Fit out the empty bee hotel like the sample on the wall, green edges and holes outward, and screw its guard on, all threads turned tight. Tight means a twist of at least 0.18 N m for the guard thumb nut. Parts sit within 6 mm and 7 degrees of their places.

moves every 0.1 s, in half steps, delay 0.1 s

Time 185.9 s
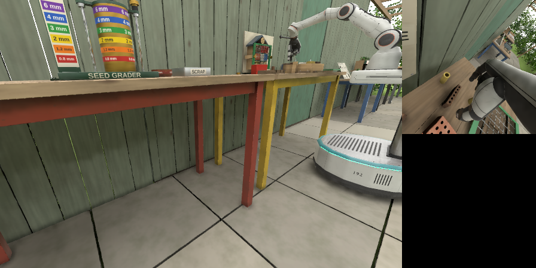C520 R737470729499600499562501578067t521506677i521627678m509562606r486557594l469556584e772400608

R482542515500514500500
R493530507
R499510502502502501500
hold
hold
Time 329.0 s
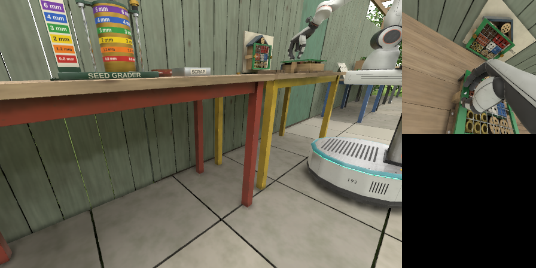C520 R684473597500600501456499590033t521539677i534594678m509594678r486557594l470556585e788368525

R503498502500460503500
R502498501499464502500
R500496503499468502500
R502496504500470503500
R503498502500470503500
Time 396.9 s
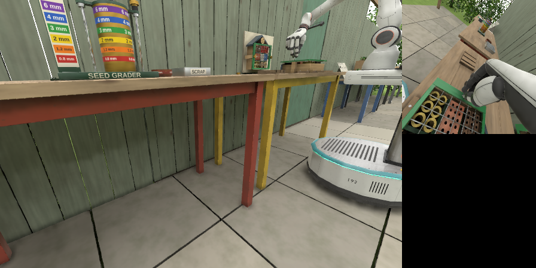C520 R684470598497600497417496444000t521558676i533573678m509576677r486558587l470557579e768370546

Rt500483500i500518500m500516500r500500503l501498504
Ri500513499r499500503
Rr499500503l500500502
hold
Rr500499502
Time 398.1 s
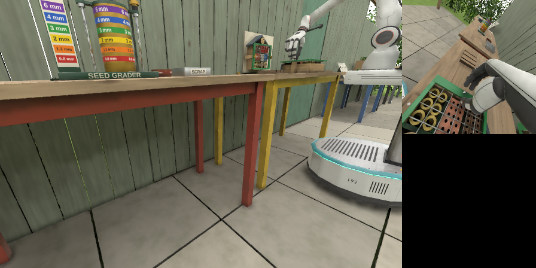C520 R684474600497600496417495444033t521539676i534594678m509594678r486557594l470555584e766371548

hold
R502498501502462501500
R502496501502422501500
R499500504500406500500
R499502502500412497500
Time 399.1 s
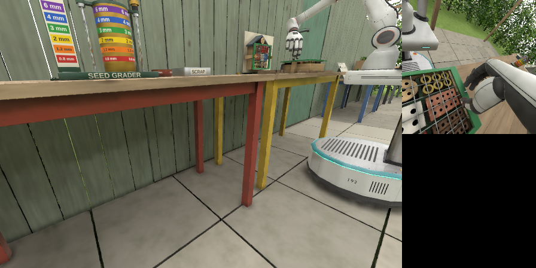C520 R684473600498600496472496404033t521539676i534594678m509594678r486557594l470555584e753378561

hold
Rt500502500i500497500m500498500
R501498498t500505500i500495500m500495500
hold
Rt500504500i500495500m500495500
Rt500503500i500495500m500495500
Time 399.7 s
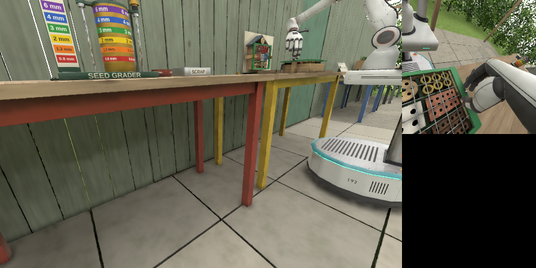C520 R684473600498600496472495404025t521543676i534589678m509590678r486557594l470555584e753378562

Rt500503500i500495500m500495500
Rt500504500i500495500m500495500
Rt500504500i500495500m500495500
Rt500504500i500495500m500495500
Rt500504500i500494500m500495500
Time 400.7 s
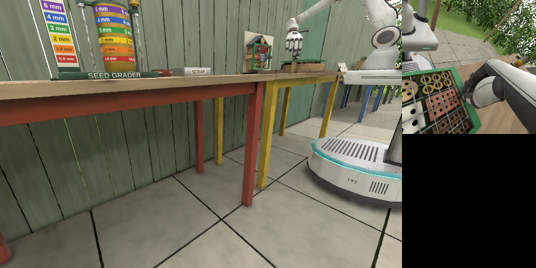C520 R684473600498600496472495404000t522554677i534574679m509575678r486557594l470555584e753378562

R502500497500538500500t500501500
R502498494500572500500t501505499i499497499m500497499r500500499l500501499
R502496494502588501500t501511496i499495497m499494497r500500496l501501497
R502498494502586501500t502517494i498492497m499492496r500500496l501501496
R501496496502556504500t501511496i499496498m500496497r500500496l502501496
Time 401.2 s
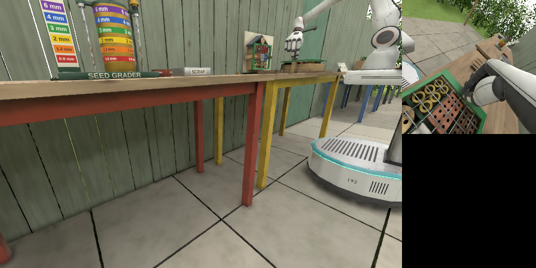C520 R684474599499600496433496425000t521558676i533571678m509572678r486557593l470556583e761373554

R501498498502518504500t501505498i500497500m500497499r500500496l501501496
Rt501502499i501501501m500498499r500501496
R500500500r500501497l500501497
Rt501504499i500502500r500502498l500500499
Rt501506499
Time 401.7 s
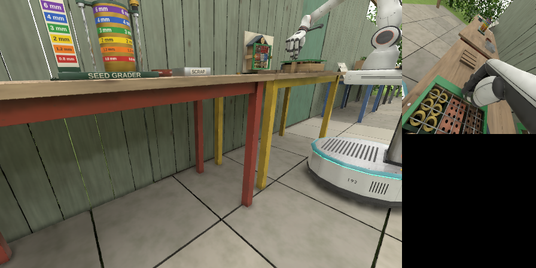C520 R684473599497600497417496445000t521558676i533568677m509572677r486557586l470557577e767370547

Rt502507498i499501500m500497499r499502498l500500499
R500494500t502506498m500498499r499501497l500501497
R500486500t501504499i500499500r500501497
R500482500t501502499i500501500m500499499r500501498
R501484498r500501500l501500501
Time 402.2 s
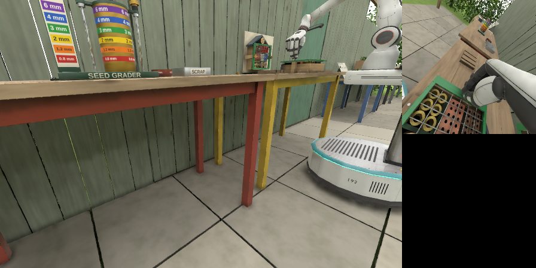C520 R684472599497600497417496444000t521559676i533571677m509572677r486559583l469558575e767370547

R501490498t501502500m500499500r500500501
Rt501501500r500499502l501499502
R503498500m500499500r500499503l501499502
Rr500499503l501499503
hold
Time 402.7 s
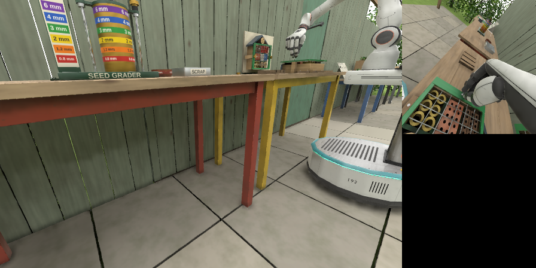C520 R684470599497600498417496444000t521558676i533572677m509572678r486559584l470557576e768370546

Ri501500500r500499502
Rt501499500i500502501m500501500l500500501
Rt500492500i501510501m500509500r500500503l500500502
Rt500484501i502516501m500516501r500498504l500499502
Rt500483501i500518500m500517500r500498505l500500502
Rt500488500m500513500r500500503l500500502
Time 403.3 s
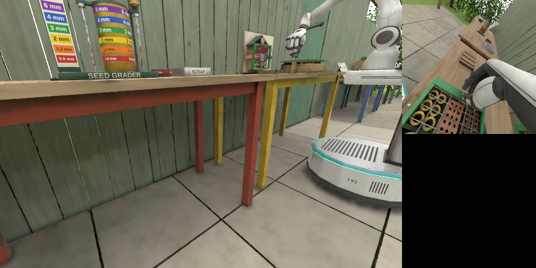C520 R684470599497600497417496444015t521547677i535584679m509584678r486557590l469556580e768370546

Rr500500502l500500502
Ri500502500r500501502l500500502
Rl501500502
Rl501500502
Rl501499501
Rl500499501
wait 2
R500512503
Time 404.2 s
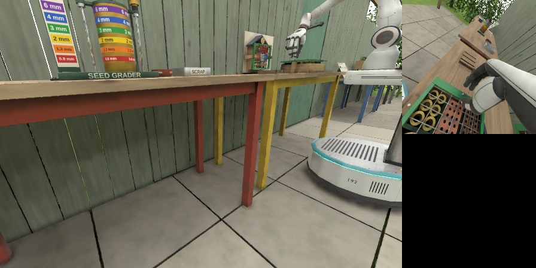C520 R684470599497600497417496444033t521539676i534593678m509594678r486557594l470555585e768370546

R501524506
R502518504
R502504501
hold
hold
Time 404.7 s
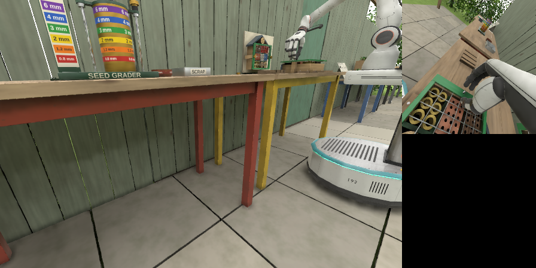C520 R684473600497600497417496444033t521539676i534593678m509594678r486557594l469555585e767371548

R501498498500462500500
R502498497500422500500
R500502497498406499500
R500500497497414498500
R500500497497446498500
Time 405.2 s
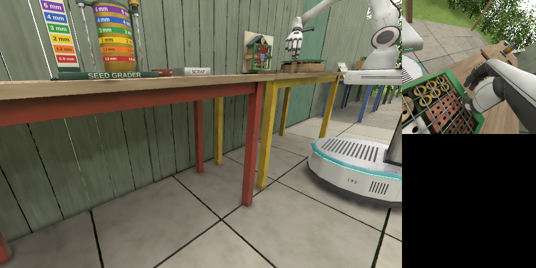C520 R684473599497600497458496410033t521539676i534593678m509594678r486557594l470555585e758375557

hold
hold
hold
Rt500502500i500496500m500497500
Rt500505500i500494500m500495500
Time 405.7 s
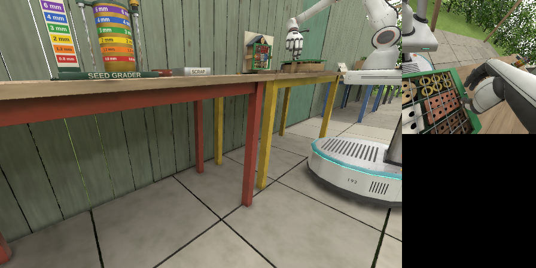C520 R684473599498600495472495404033t521539676i534593678m509594678r486557594l470555585e753378561

Ri500494500m500495500
Rt500504500i500494500m500495500
Rt500504500i500494500m500495500
Ri500494500m500495500
Rt500504500i500493499m500495500
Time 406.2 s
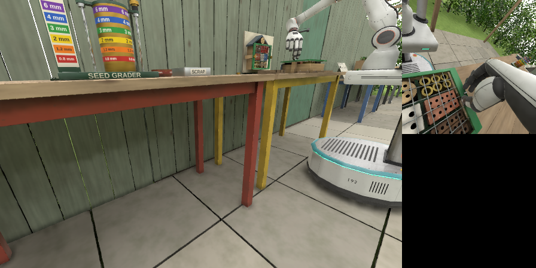C520 R684473599499600495472495404018t522546676i534583679m509585678r486557594l470555585e753378561

Rt500504500i500493499m500495500
Rt500504500i500494500m500495500
Rt500504500i500496500m500495500
Rt500504500i500497500m500495500
Rt500504500m500495500
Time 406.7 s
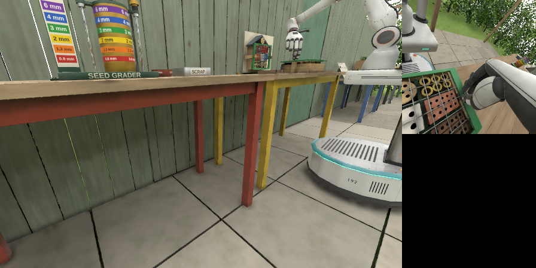C520 R684473599499600495472495404003t522551676i534575678m509578678r486557594l470555585e753378561

R502498497500506500500t500504500
R503500495500538500500t499504500
R503498495502572501500t499504500
R506496495502590501500t499500500m500499500
R505496496502588501500t501504498i499497499m500497498r500500498l501500499
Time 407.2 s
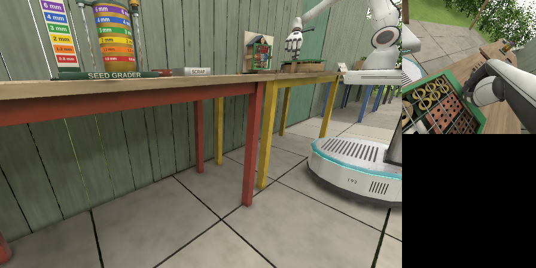C520 R684473598498600496440496420000t521556677i534573678m509574678r486557594l470555585e758375557

R504498498500556503500t502511496i498494498m499494497r500500496l501501496
R504498498502520504500t502517494i497492497m499492496r500500496
R501498498t502517494i498493497m499493497r500500496l501501496
Rt502514495m500497498r500500496l501501496
Rt501508498i499496499m500499500r500500496
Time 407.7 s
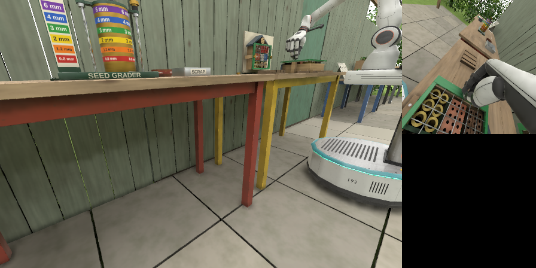C520 R684473598497600497417496445000t521559675i533571677m508568675r486557589l470556580e767370547

Rt501503499i500499500m500502501r499501496l500501497
Rt500503499r499501497l500501498
R501492498t500504499i500498499m500500501
R501486498r500502498l500500499
R501482498t500503499r500502498l500500499
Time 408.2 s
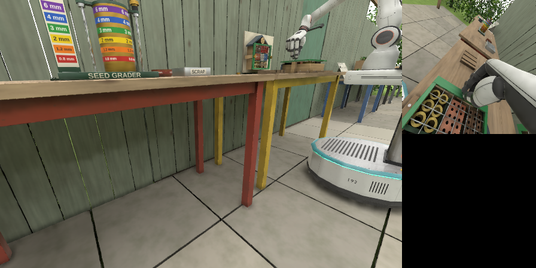C520 R684472598496600497417496444000t522558676i534572678m508570677r486558585l470558576e768370546

R501484498t499502500i499499500m500502500r500501499l501500500
Rr500500501l501500501
R502496501r500499502l501499502
Ri500499499r500499502
Rt499501499r500499502l500499502
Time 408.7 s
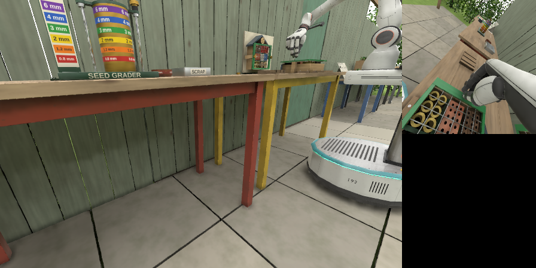C520 R684470598496600497417496444000t522559677i533573678m508571677r486559585l470557577e768370545

R501498498r500500502l500500502
hold
Rt499496500i500504500m501506501r500500503l501500502
Rt499487501i501513502m501516502l501499504
Rt499481501i500515501m500513500r500500503l501498504
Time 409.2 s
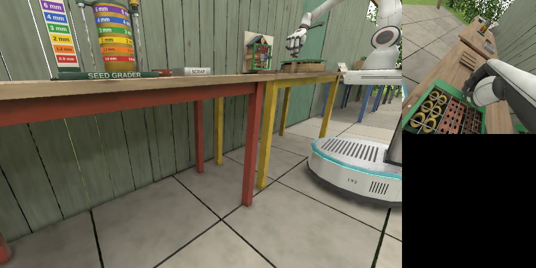C520 R684470598496600497417496444000t522557676i534575678m509574677r486558588l470557580e768370545

Ri500516500m500516500r499500503l500499504
Rt500492500r499500503
hold
Rr500499502
hold
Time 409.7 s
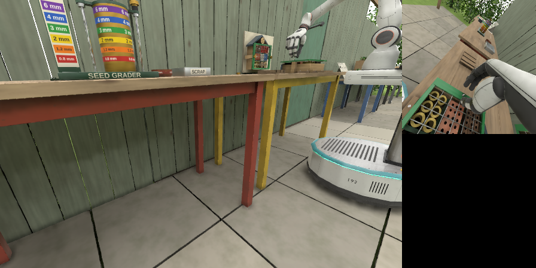C520 R684470598496600497417496444032t521540677i534593678m509593678r485558593l469555585e768370545

hold
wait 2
R501512506
R501524513498500499500
R500520510
hold
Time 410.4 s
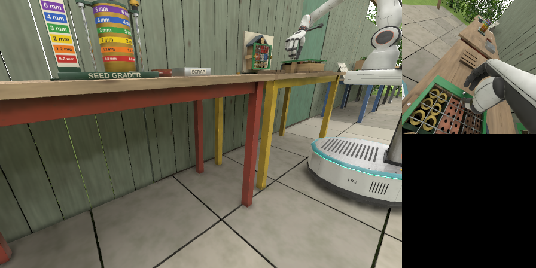C520 R684473600497600496417496444033t521539677i534593678m509594678r486557594l469555585e767371547

hold
R503496500
R503498500
R503498492502500501500
R504498488
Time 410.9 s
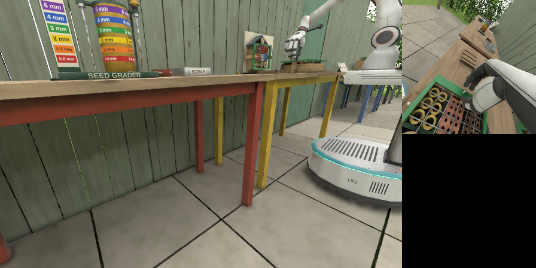C520 R684473600497600497417496444033t521539677i534593678m509594678r486557594l469555585e766371548

R504498491
hold
R501498498
hold
R501498498500492500500
R500498500502460501500
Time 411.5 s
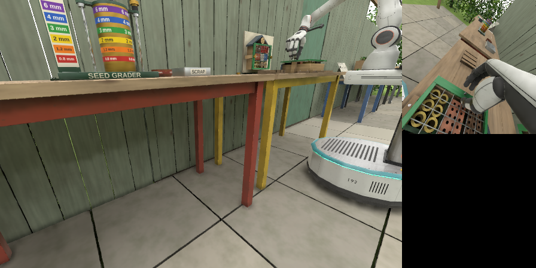C520 R684473598497600497417496444033t521539677i534593678m509594678r486557594l469555585e767370547

R500498500500426500500
R499500502498412499500
R498502503498416499500
R499502502498444499500
R500500500
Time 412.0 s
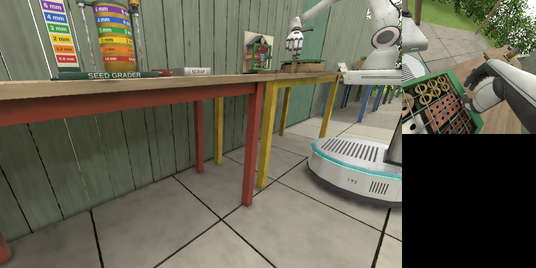C520 R684473598497600497464496407033t521539677i534593678m509594678r486557594l469555585e756376559

hold
hold
Rt500506500i500495500m500495500
R503500500
Rt500506500i500494500m500495500
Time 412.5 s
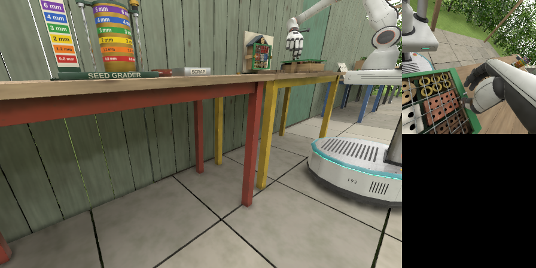C520 R684473598498600496473495404031t521540677i534593678m509593678r486557594l469555585e753378561

Rt500505500i500494500m500495500
Rt500505500i500494500m500495500
Rt500505500i499494500m500495500
Rt500505500i499494500m500495500
Rt500505500i500494500m500495500
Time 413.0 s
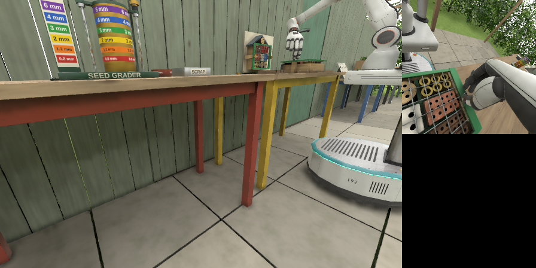C520 R684473598498600496473495404014t521549677i534584678m509585678r486557594l469555585e753378561

Rt500505500i500494500m500495500
Rt500505500i500494500m500495500
Rt500505500m500495500
Rt500502499i500498499m500499499
R502498497500520500500t500507497i499496498m500498498r500500498l501500498
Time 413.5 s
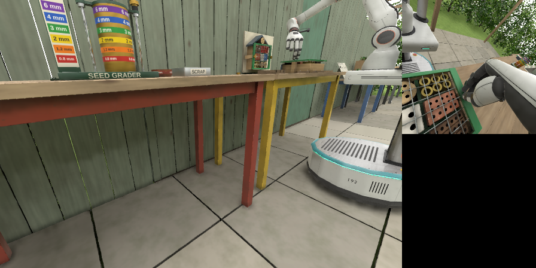C520 R684473598498600496473495404000t522556677i534574679m509576678r486557594l469555585e753378561

R503498495501558498500t501513495i498494497m499496497r500500496l501501496
R503498495503584500500t502518493i498492497m499493497r500500496
R503496495502592501500r500500496l501501496
R503496495500574503500r500500496l501501497
R501496496500536503500t502514496i500499500r500501496l501501497
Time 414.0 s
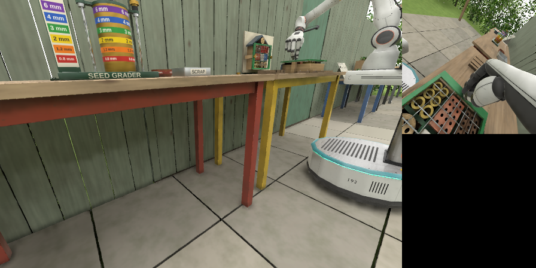C520 R684474599499600497427497431000t521560675i532566675m508573676r486557589l470556580e764372551

Rt503508498i500501500m501500500r500501496l500501497
Rt502502500i500501501m500503502r500501497l500501497
R500502497500500503500i500501500r500501499l500500499
Rt502502499r500501501l501499501
Rr500500502l501499502
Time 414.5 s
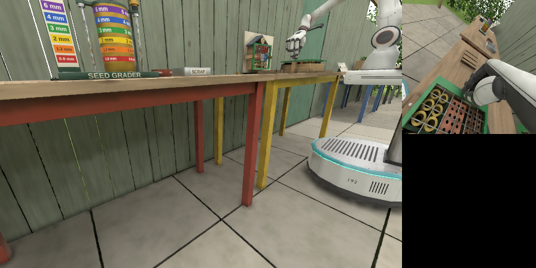C520 R684473598497600498417496444000t520560676i533571677m508573676r486558584l469558576e767370546

Rr500500502l501499502
hold
R500498497r499501499l500501500
R500490497r499501498l500501498
R500484497t501502499i500500501m500501500r500501497
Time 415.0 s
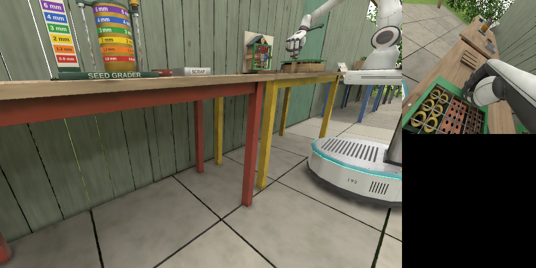C520 R684473598497600498417496444000t520559675i533571677m508573677r486559586l470557578e767370546

R501484498t501500500i500501500m501502500r500500499
R503488500l501500500
Rr500500501l501500501
Rt501500500r500500501
R500498500r500500502l501499502
Ri500499500
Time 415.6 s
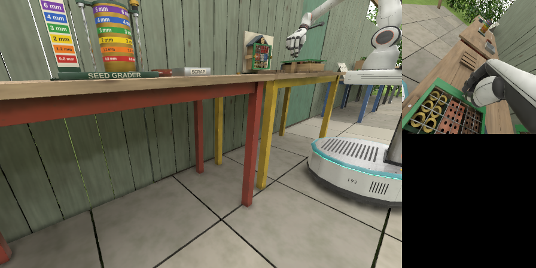C520 R684470598497600498417496444000t521559675i533573677m509575677r486559585l470558577e768370545

Rt501498501i500501501m500502501r500499502
Rt501491501i501509501m500509501r500500503l500500502
Rt501483501i501516501m500516501r500500503l500500504
Rt500483501i499511499m500516501r500500503
Ri499513499r500500503
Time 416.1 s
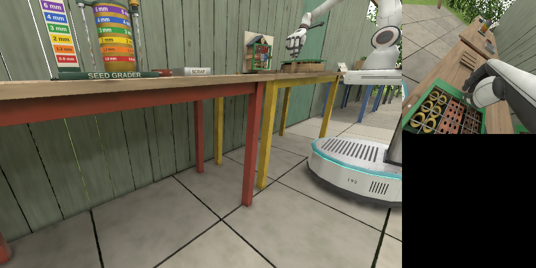C520 R684470598497600498417496444010t522551676i534581678m509584678r486558589l470557580e768370545

R503498500t500495500i500508500m500504500r500500503l500500502
Rl500499502
Rr500499502
Rl501499501
hold
hold
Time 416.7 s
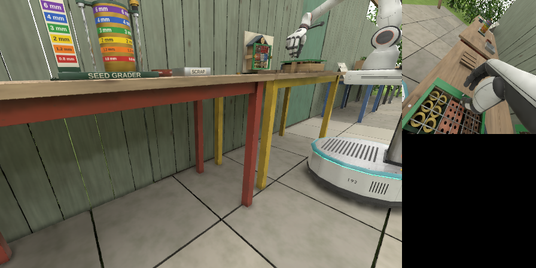C520 R684470598497600498417496444033t522540677i534594678m509594678r486557594l470555585e768370545

hold
R503512500
R502524501
R502520501
hold
hold
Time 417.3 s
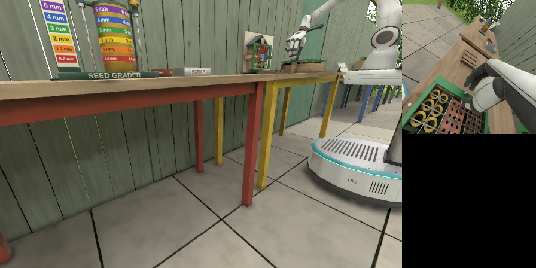C520 R684473598497600498417496444033t522540677i534594678m509594678r486557594l470555585e767370547

hold
R502498501500462500500
R500498503497424500500
R498500506498408499500
R498500506498414499500
R499500504497444498500
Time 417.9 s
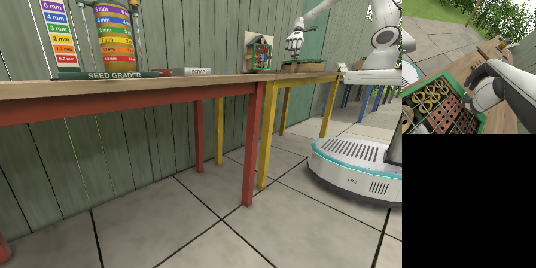C520 R684473599497600497449496414033t522540677i534594678m509594678r486557594l470555585e759375556

hold
hold
hold
R501498498t500503500i500497500m500497500
Rt500505500i500495500m500495500
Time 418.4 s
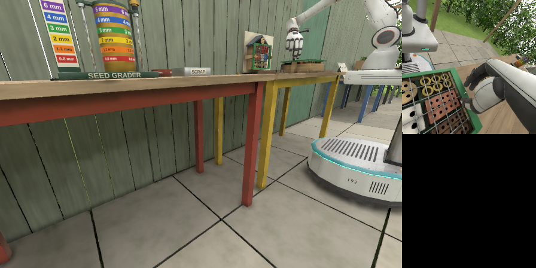C520 R684473599499600495472495404033t522540677i534594678m509594678r486557594l470555585e753378561

R502498497i500494500m500495500
Rt500504500i500494500m500495500
Rt500504500i500494500m500495500
Rt500504500i500494500m500495500
Rt500504500i500494500m500495500
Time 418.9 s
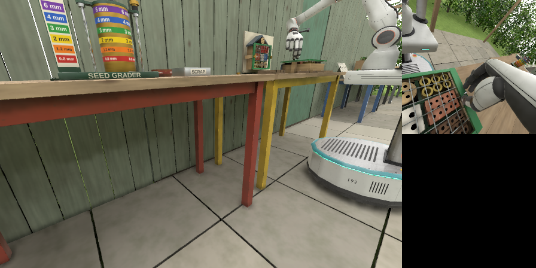C520 R684473599499600495472495404017t522546677i534585678m509586678r486557594l470555585e753378561

Rt499504500i500494500m500495500
Rt499504500i500494500m500495500
Rt500504500i499494500m500495500
Rt500505500i499495500m500495500
Rt500505500m500495500
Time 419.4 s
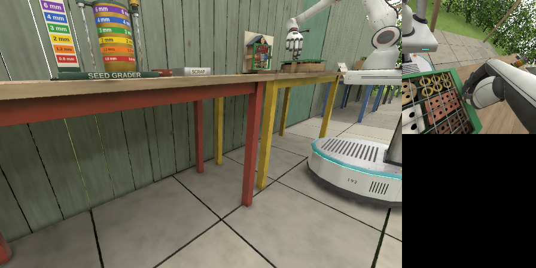C520 R684473599499600495472495404003t521553677i534576679m509578678r486557594l470555585e753378561

R503498500502506501500t500505500m500496500
R502498497502538501500t500505500
R503498495500572500500t500504499i500497499m500498499
R505498493500590500500t501510496i499492497m499494497r500500497l500501497
R505498493500588503500t502517493i498489496m499492495r500500496l501500496
